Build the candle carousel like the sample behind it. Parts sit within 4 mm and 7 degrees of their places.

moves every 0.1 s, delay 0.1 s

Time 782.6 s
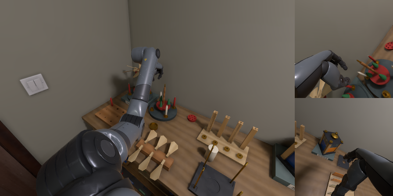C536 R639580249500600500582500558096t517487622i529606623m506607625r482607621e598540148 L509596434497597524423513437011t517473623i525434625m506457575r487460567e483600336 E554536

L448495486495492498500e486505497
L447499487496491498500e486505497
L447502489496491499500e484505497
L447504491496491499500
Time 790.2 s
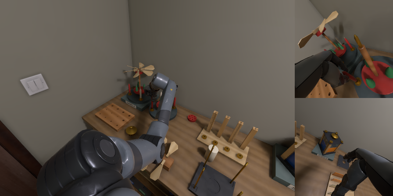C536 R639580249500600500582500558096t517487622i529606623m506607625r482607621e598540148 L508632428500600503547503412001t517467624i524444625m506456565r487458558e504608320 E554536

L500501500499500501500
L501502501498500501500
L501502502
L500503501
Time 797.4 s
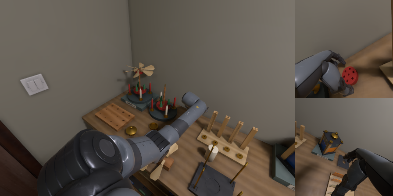C536 R639580249500600500582500558096t517487622i529606623m506607625r482607621e598540148 L575655412501600501449501414047t517496624i527411625m506456575r487460566e507605321 E554536

L499511501
L499510500
L499506500
hold
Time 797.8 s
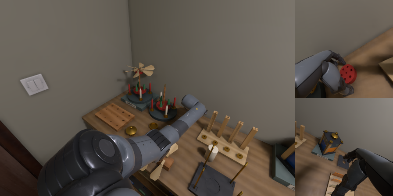C536 R639580249500600500582500558096t517487622i529606623m506607625r482607621e598540148 L575660412500600501449501414047t517496624i527411625m506456575r487460566e508605321 E554536

L500500500
hold
Lt500498500i500503500
Lt500493500i499509500
Lt500489500i499512500
Lt500490500i500505500
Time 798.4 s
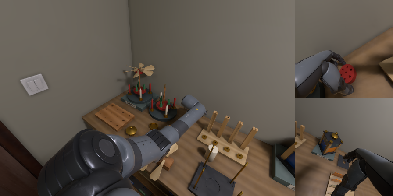C536 R639580249500600500582500558096t517487622i529606623m506607625r482607621e598540148 L575660412500600501449501414037t517491624i527418625m506456575r487460566e508605321 E554536

Lt500502500
Lt501500500i500504500
Lt501496500i499509499m500500497r500500497
Lt500494500
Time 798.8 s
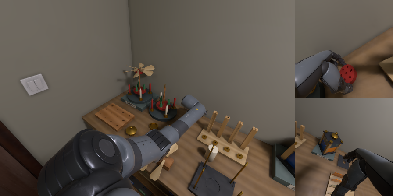C536 R639580249500600500582500558096t517487622i529606623m506607625r482607621e598540148 L575660412500600501449501414037t517491624i527420625m506456575r487460566e508605321 E554536

L499498500t500492499i499508499m500500497r500500497
L496491500t500491500m500500497r500500497
L492481501500498500500m500500497r500500497
L486470502500493500500t502492500m500500497
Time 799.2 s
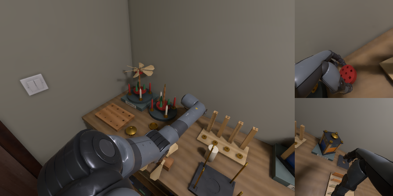C536 R639580249500600500582500558096t517487622i529606623m506607625r482607621e598540148 L573656412500600501450501414035t516490624i526421625m506456570r487460562e506606321 E554536

L482462503500488500500m500500497r500500497
L480461503500484500500
L480461502500482500500m500500497r500499497
L480462502499482500500
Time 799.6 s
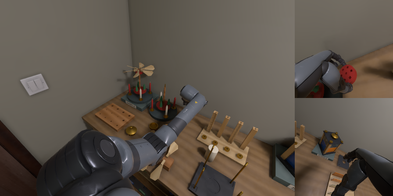C536 R639580249500600500582500558096t517487622i529606623m506607625r482607621e598540148 L565639414500600501470502405035t517490624i526421625m506456567r487459558e504608320 E554536

L481462503499482500500
L481462504500481501500m500499498r500499499
L480462504500481501500
L479463505500481500500
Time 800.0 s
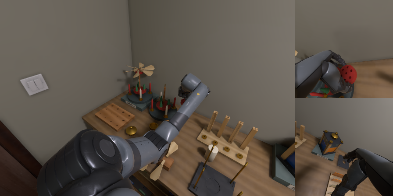C536 R639580249500600500582500558096t517487622i529606623m506607625r482607621e598540148 L558625415500600501494501400035t517490624i526421625m506456564r487458557e506606321 E554536

L478463506500481500500
L476464507500481500500
L475466508500481500500
L473471511500482500500
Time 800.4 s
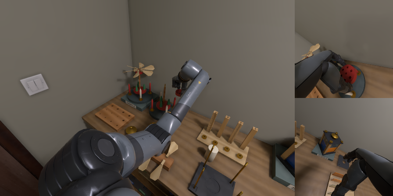C536 R639580249500600500582500558096t517487622i529606623m506607625r482607621e598540148 L546608418500600502526501403036t517490624i526421625m506455564r487458557e509599326 E554536

L470475514500482500500
L467481519499483500500
L467487523500485500500
L473496521500490501500
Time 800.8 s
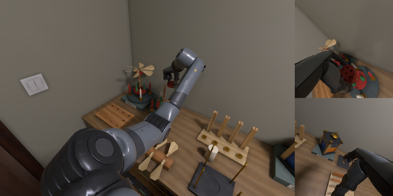C536 R639580249500600500582500558096t517487622i529606623m506607625r482607621e598540148 L533599426500600501550501413036t517490624i526421625m506455564r487458557e508591333 E554536

L482502517500496501500
L491503509
hold
L500500500
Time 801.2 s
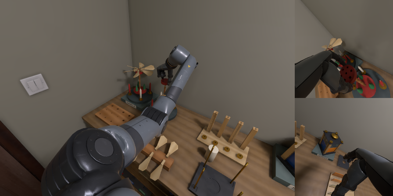C536 R639580249500600500582500558096t517487622i529606623m506607625r482607621e598540148 L528600431500600501553501415036t517490624i526421625m506455564r487458557e506589335 E554536

hold
hold
L500502501500499500500
L500504502499499501500
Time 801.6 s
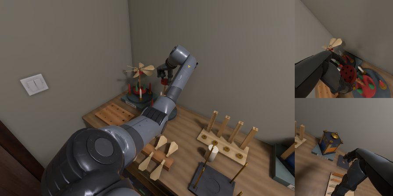C536 R639580249500600500582500558096t517487622i529606623m506607625r482607621e598540148 L528600431499600501553501415036t517490624i526421625m506455564r487458557e506589335 E554536

L500505501
L500506500
L500507500
L500506500
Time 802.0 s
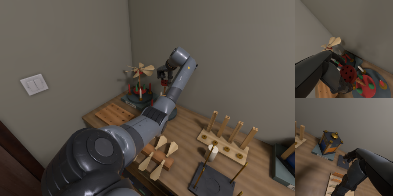C536 R639580249500600500582500558096t517487622i529606623m506607625r482607621e598540148 L528603431499600500553501415036t517490624i526421625m506455564r487458557e506589335 E554536

L500504500
hold
hold
hold
L499504499
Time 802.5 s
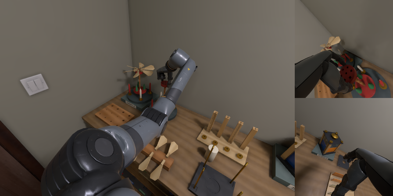C536 R639580249500600500582500558096t517487622i529606623m506607625r482607621e598540148 L528604432499600500553501415036t517490624i526421625m506455564r487458557e506589335 E554536

L499508500500499499500
L500510500
L500509500
L500505500
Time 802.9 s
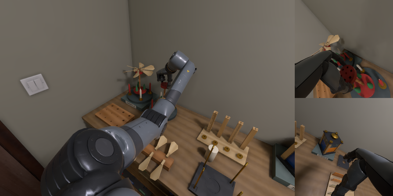C536 R639580249500600500582500558096t517487622i529606623m506607625r482607621e598540148 L528608431499600500554501416036t517490624i526421625m506455564r487458557e505591334 E554536

L500501500
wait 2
Lt500496500i500504500
Lt500501500i500501500
Li500499500
L500499500t500502500i500498500
L500495500t500502500i500498500
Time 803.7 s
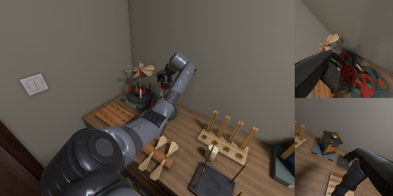C536 R639580249500600500582500558096t517487622i529606623m506607625r482607621e598540148 L528608431499600500554501416038t516492624i527420625m506455564r487458557e505591334 E554536

L500491500t500503500i500497500
L500488500t501506500i501492500m500501504r500501504
L499487500t501503500m500501507r500502506
L499492500m500502508r500501507
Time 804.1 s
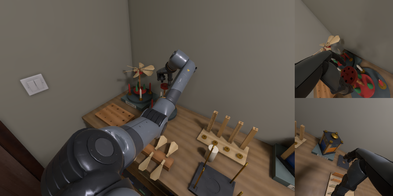C536 R639580249500600500582500558096t517487622i529606623m506607625r482607621e598540148 L528604432499600501554501416044t517496624i527414625m506456566r487459559e506589335 E554536

Lm500500506r500501506
L500500500m500500504r500500504
Lm500499503
L500499498500501500500t500499500i500503500r500500501
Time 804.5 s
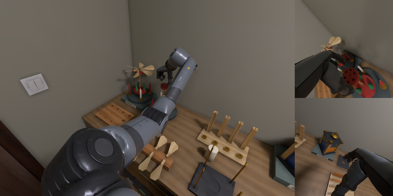C536 R639580249500600500582500558096t517487622i529606623m506607625r482607621e598540148 L527603432499600500554501416046t517496624i527411625m506457573r487460565e506589335 E554536

L499497490500502500500t500493500i499509500r500500501
L498495481499503500500t500490500i499512500
L496495473498508499500t500490500i499512500
L496497468498514499500t500491500i499512500
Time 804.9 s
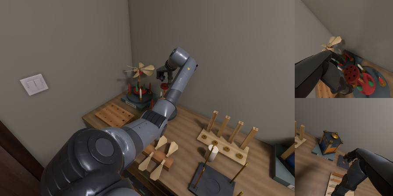C536 R639580249500600500582500558096t517487622i529606623m506607625r482607621e598540148 L527601426500600500550500414035t517489624i526421625m506456575r487460567e505595331 E554536

L497501470498517499500t500492500i499512500
L497504474497518498500t500493500i499512500
L498506477497518498500t500492500i500505500
L498507478497518498500t500490500i500505500
